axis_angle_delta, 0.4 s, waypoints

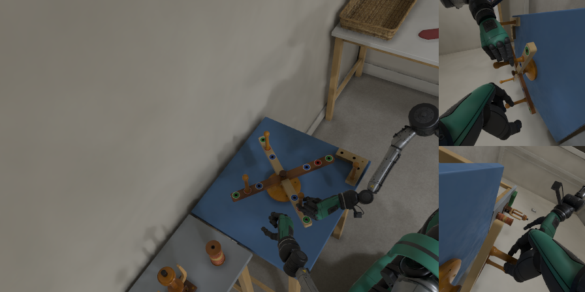R 479 210 138, 94 24 -24, -24 97 2, 7, tips 15 31 124, 16 60 126, 7 45 63, -10 43 56, -22 42 51. L 489 366 180, 84 22 -50, -25 97 -1, 19, tips 15 -23 124, 15 -71 126, 6 -43 74, -10 -40 66, -21 -39 59. Base. Camera 62 711 1401, 53 -29 -80, -63 -76 -15

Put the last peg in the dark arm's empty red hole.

right position: -0.3 -0.1 0.1; gripper: 1.8; thumb: 0.0 -0.8 0.0; index: -0.1 1.0 0.0; middle: 0.0 -0.1 0.6; ring: 0.0 -0.2 0.6; little: 0.1 -0.2 0.4
left position: 0.0 0.0 0.0; thumb: 0.0 0.0 0.0; index: 0.0 0.0 0.0; middle: 0.0 0.0 0.0; ring: 0.0 0.0 0.0; little: 0.0 -0.1 -0.1
base: 0.0 0.0 0.0
